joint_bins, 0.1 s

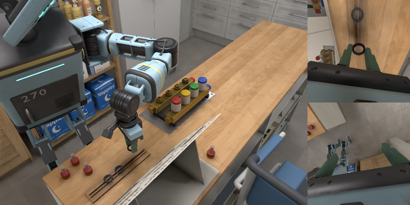R joints 39 132 6 117 -42 92 -157, 307 -395 344, 0 0 -100, 0 -100 0, 110. L joints 114 37 -92 105 -90 88 -25, 482 154 84, 0 0 -100, -100 6 0, 31. Torso joints 440. Base. Camera 989 -93 763, -62 43 -65, 59 80 -3

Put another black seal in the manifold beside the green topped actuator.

128 128 128 128 128 128 128 255 131 141 131 138 132 132 125 0 128 128 128 128
